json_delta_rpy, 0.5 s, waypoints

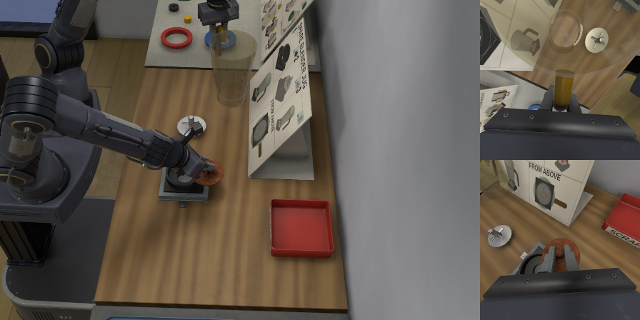R 514 -108 123, 50 44 -75, 66 -75 -1, 17. L 518 294 227, 0 -1 -100, -91 -40 0, 21. Base. Camera 613 -1016 1219, -1 65 -76, 100 4 3

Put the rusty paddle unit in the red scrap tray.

{"right": {"position": {"x": 171.7, "y": -81.4, "z": 0.2}, "rotation": {"roll": -0.1, "pitch": -0.6, "yaw": -29.6}, "grip": 0.00}, "left": {"position": {"x": -0.2, "y": -0.3, "z": 1.2}, "rotation": {"roll": -0.7, "pitch": -0.3, "yaw": 0.0}, "grip": 0.00}}
